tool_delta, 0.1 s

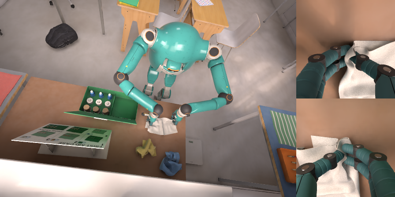R 202 1009 307, -1 100 1, 1 -1 100, 0, tips 0 -11 143, 12 2 145, -12 3 144. L 397 1012 322, 0 100 -1, -1 -1 -100, 0, tips 0 14 144, 12 2 146, -12 0 145. Base. Camera 1028, 17 89 43, 98 -18 0

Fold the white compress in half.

R501500493500500501501t500511495i500488495m500494498 L500502491501500500501t500485493i500511494m500509495 B500500500
